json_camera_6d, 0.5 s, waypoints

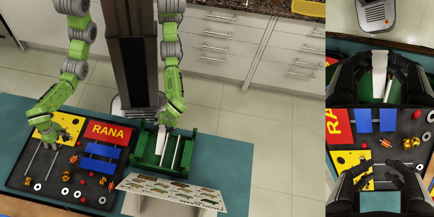R -475 157 1341, 0 51 86, -23 84 -50, 24, tips 19 -20 147, 18 20 147, -18 20 146, -18 -20 147. L 1 86 1481, -21 36 91, 97 21 14, 32, tips 19 24 146, 18 -24 146, -18 -24 146, -18 24 146. Base. Camera 1363, 0 -51 -86
{"right": {"position": [-0.475, 0.157, 1.341], "rotation": [0.973, 0.197, -0.118, -0.230, 0.838, -0.496], "gripper": 0.024, "thumb": [0.019, -0.020, 0.147], "index": [0.018, 0.020, 0.147], "middle": [-0.018, 0.020, 0.146], "ring": [-0.018, -0.020, 0.147]}, "left": {"position": [0.001, 0.086, 1.481], "rotation": [0.134, -0.909, 0.395, 0.968, 0.206, 0.144], "gripper": 0.032, "thumb": [0.019, 0.024, 0.146], "index": [0.018, -0.024, 0.146], "middle": [-0.018, -0.024, 0.146], "ring": [-0.018, 0.024, 0.146]}, "base": [0.000, 0.000, 0.000]}

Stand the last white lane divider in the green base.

{"right": {"position": [-0.475, 0.157, 1.341], "rotation": [0.973, 0.197, -0.118, -0.230, 0.838, -0.495], "gripper": 0.024, "thumb": [0.019, -0.020, 0.146], "index": [0.018, 0.020, 0.146], "middle": [-0.018, 0.020, 0.146], "ring": [-0.018, -0.020, 0.146]}, "left": {"position": [-0.005, 0.061, 1.440], "rotation": [0.134, -0.909, 0.395, 0.968, 0.206, 0.144], "gripper": 0.017, "thumb": [0.019, 0.003, 0.138], "index": [0.018, 0.007, 0.133], "middle": [-0.018, 0.006, 0.133], "ring": [-0.018, -0.007, 0.133]}, "base": [0.000, 0.000, 0.000]}
